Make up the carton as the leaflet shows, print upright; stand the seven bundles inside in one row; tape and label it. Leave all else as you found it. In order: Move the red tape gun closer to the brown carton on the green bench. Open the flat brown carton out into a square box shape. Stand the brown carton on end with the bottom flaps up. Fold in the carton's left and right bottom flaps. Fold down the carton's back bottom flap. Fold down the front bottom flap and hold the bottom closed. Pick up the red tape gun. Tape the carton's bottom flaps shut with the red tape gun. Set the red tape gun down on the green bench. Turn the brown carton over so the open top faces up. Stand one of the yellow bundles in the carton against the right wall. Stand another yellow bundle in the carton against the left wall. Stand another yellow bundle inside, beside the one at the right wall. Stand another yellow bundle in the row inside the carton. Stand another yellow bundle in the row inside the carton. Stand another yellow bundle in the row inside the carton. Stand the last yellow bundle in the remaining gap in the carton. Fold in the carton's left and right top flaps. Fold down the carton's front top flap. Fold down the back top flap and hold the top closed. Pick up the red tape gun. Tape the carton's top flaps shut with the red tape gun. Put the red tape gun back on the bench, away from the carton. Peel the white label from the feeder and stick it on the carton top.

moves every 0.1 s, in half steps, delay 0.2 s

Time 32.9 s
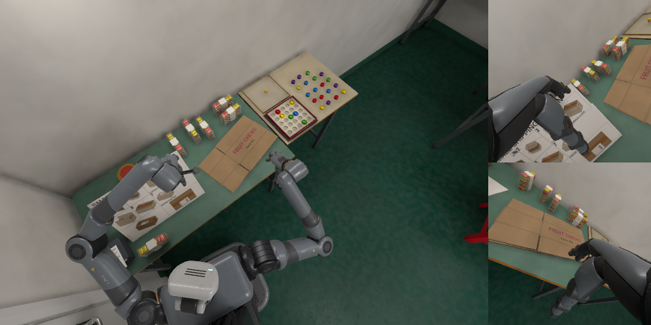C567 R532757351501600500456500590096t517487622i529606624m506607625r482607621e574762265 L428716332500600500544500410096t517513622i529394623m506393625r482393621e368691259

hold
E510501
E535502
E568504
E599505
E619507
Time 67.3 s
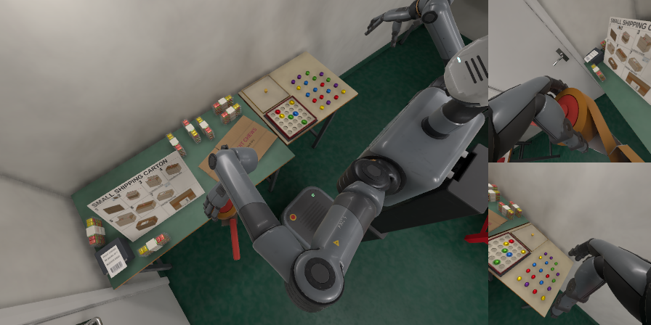C567 R642672468501600501429500571096t517487622i529606623m506607625r482607621e709678402 L476696296506600494574499567096t517510622i529392622m506391625r482395621e530619238

Li500522505m498519501 B500501514
R504500500 Li500523505m498519501 B500501509
Li500523505m498519501
Lt501471503i500523504m498519501
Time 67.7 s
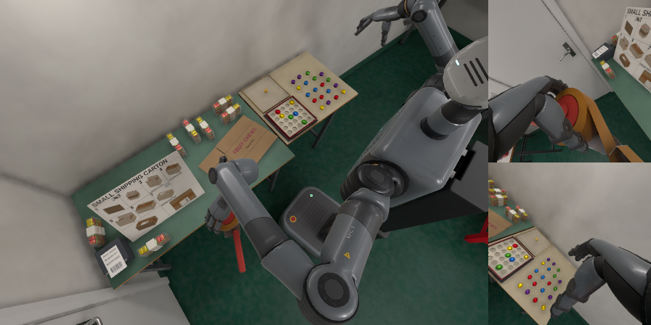C567 R631672469501600501424500565096t517487622i529606623m506607625r482607621e704678407 L478696286507600494569499572096t516510622i529392622m506391625r482395621e535619233

L502496502i500523504m498519501
Li500522504m498519501
Li500521504m498519501
Li500521505m498520502
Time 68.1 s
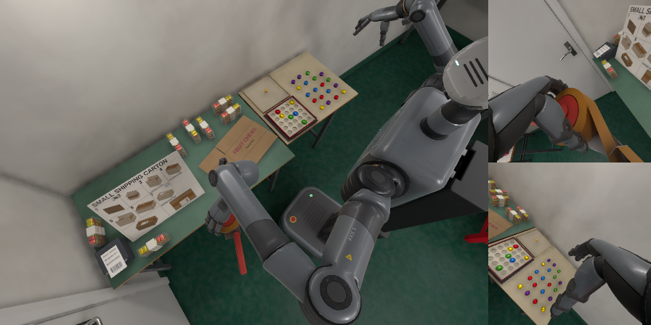C567 R630672469501600501424500565096t517487622i529606623m506607625r482607621e703678407 L478696285507600494569499573096t516510622i529393622m506391625r482395621e535619232

Li500521505m498520502
Li500521505m498520501
Li500522505m498520501
Lt502471503i500522505m498520501
Li500522505m498520502 B500500500
R502504500 L502502500i500522505m498520502
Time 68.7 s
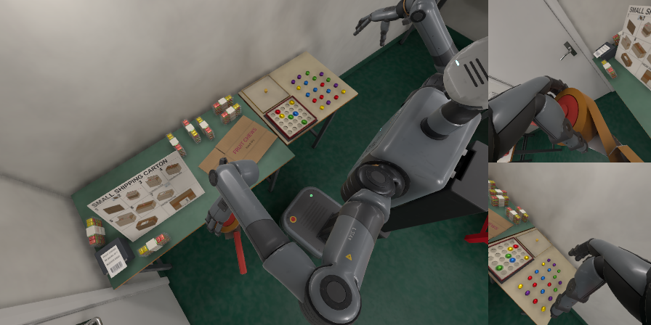C567 R630672469501600501424500565096t517487622i529606623m506607625r482607621e703678407 L478696285507600494569500572096t516510622i529393622m506391625r482395621e535619232

R502514500e500514500 L502510500i500523504m498519501e500514500
R500524500e500524502 L500520500i500523505m498519501e502526500
R500530500e500532502 L500526500i500522505m498519501e502534498
R502536500e500536500 L500534500i500521504m498519501e500538500
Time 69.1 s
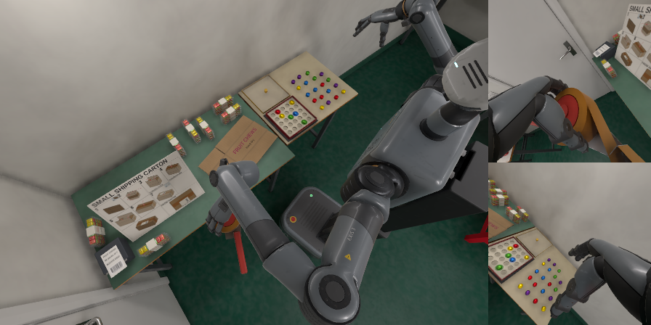C567 R630675469501600501424500565096t517487622i529606623m506607625r482607621e703679406 L478698285507600494569500572096t517511622i529393622m506392625r482395621e535620233

R502544500e500542498 L502540502i500522504m498519501e500540500
R502552500e500546496 L502548500i500522505m498519502e498542502
R500552500e500546496 L500548500i500521505m498519502e498542502
R500544500e500544500 L500542500t500471503i500521505m498519501e500542500
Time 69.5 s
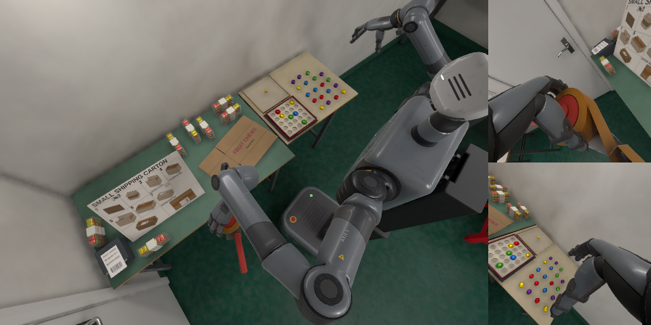C567 R630683469501600501424500565096t517487622i529606623m506607625r482607621e704687406 L478707285507600494569499572096t517511622i529394622m506392625r482395621e535629233

R502542500e500544500 L502540500i500522505m498520501e500544500
R502542502e500544500 L502540500i500523505m498520501e500544498
R502544500e500542500 L500538500i500523504m498520501e500542500
R502544500e500544500 L500540500i500523504m497520501e500542500
